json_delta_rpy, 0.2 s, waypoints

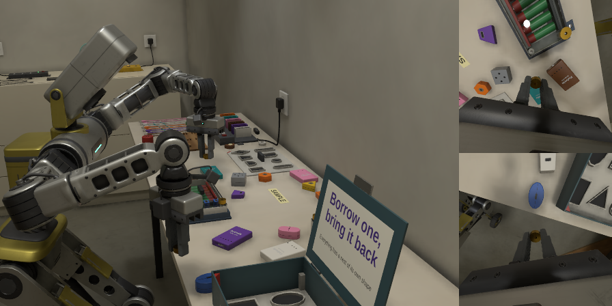R 381 -480 917, 0 0 -100, 71 -70 0, 20. L 408 173 903, 0 0 -100, -90 43 0, 20. Base. Camera 501 -1475 1430, -1 95 -30, 100 0 -3

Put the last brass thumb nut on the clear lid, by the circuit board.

{"right": {"position": {"x": 0.8, "y": 0.8, "z": -0.3}, "rotation": {"roll": 0.0, "pitch": -0.1, "yaw": -0.2}, "grip": 0.00}, "left": {"position": {"x": -4.8, "y": -45.0, "z": -15.0}, "rotation": {"roll": 0.0, "pitch": -0.1, "yaw": 17.9}, "grip": 0.00}}
